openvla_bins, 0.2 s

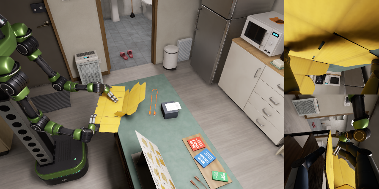R -382 189 1568, 5 -69 72, -1 -72 -69, 34, tips 0 -26 146, 12 25 147, -12 25 147. L -252 1 1770, 60 44 67, -35 -61 71, 126, tips 0 103 127, 12 -101 130, -12 -103 128. Base. Camera 2064, -2 -72 -69

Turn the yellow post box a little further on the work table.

128 128 128 128 128 128 68 128 128 128 128 128 128 128 128 128 128 128 128 128 128 128 255 128 128 128 128 127 127 128 128 128 128 128 128
